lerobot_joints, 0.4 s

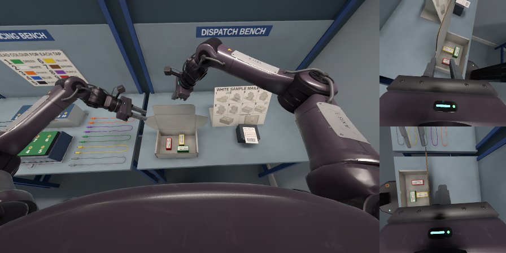R joints 82 20 -81 79 -63 -2 52, 585 61 333, 20 48 -85, 98 -1 22, 0. L joints 50 59 -52 86 -69 21 35, 522 218 274, 9 -70 -70, -97 -22 9, 34. Torso joints 945. Base. Camera 126 0 791, 53 -2 -85, -3 -100 0
{"right_j1.pos": 82.0, "right_j2.pos": 20.0, "right_j3.pos": -81.3, "right_j4.pos": 78.5, "right_j5.pos": -63.1, "right_j6.pos": -2.4, "right_j7.pos": 52.3, "right_grip.pos": 0, "left_j1.pos": 49.8, "left_j2.pos": 59.0, "left_j3.pos": -52.5, "left_j4.pos": 85.6, "left_j5.pos": -69.4, "left_j6.pos": 21.0, "left_j7.pos": 35.2, "left_grip.pos": 31, "t1.pos": 944.9, "forward.pos": 0.0, "left.pos": 0.0, "turn_left.pos": 0.0}

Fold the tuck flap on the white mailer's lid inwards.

{"right_j1.pos": 78.3, "right_j2.pos": 16.3, "right_j3.pos": -84.4, "right_j4.pos": 74.9, "right_j5.pos": -57.5, "right_j6.pos": -3.1, "right_j7.pos": 45.4, "right_grip.pos": 0, "left_j1.pos": 61.4, "left_j2.pos": 48.3, "left_j3.pos": -71.0, "left_j4.pos": 64.8, "left_j5.pos": -69.0, "left_j6.pos": 33.4, "left_j7.pos": 14.6, "left_grip.pos": 31, "t1.pos": 944.3, "forward.pos": 0.2, "left.pos": -0.2, "turn_left.pos": 0.0}
